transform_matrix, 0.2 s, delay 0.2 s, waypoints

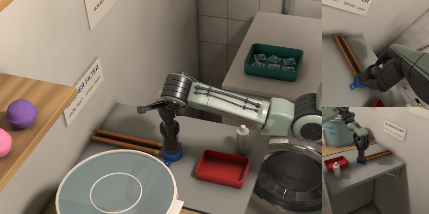R 682 -12 124, -1 0 -100, 50 -87 0, 32, tips 20 22 149, 20 92 150, 8 53 83, -13 49 74. Base. Camera 190 1058 1198, 33 -69 -65, -93 -37 -8
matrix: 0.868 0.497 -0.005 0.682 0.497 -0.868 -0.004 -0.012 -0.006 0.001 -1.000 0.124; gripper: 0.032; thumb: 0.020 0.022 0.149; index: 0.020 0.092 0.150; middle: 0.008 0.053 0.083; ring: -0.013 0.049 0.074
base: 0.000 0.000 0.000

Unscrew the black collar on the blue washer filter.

matrix: 0.221 0.975 0.000 0.683 0.975 -0.221 -0.005 -0.013 -0.005 0.001 -1.000 0.124; gripper: 0.018; thumb: 0.024 0.061 0.136; index: 0.026 0.051 0.138; middle: 0.008 0.054 0.076; ring: -0.013 0.050 0.068
